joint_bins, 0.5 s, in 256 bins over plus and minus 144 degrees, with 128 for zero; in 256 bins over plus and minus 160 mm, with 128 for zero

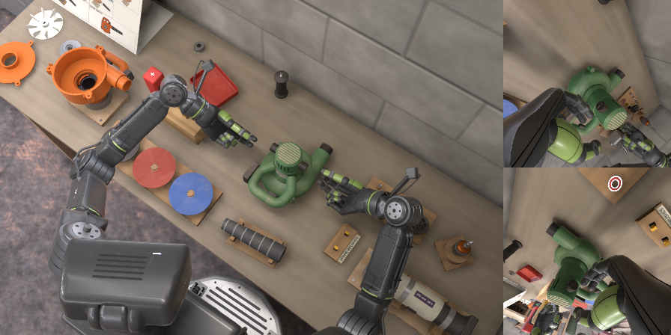R joints 37 23 -15 88 82 -97 124, 511 -91 182, 2 100 -1, -4 -1 -100, 35, tips 15 22 124, 24 72 125, 6 72 125, -10 40 66, -22 39 60. L joints 37 38 -23 95 93 -84 111, 493 124 196, -6 -100 -3, -23 -2 97, 35, tips 15 -22 124, 24 -72 125, 6 -72 125, -10 -40 66, -22 -39 60. Torso joints 449. Base. Camera 92 -218 1363, 27 23 -93, 55 -83 -5

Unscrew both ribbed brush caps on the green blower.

128 128 128 126 128 128 130 92 128 128 128 128 128 128 128 128 128 128 128 128 128 128 128 129 126 127 125 128 128 128 94 128 128 128 128 128 128 128 128 128 128 128 128 128 128 128 128 128 128 128
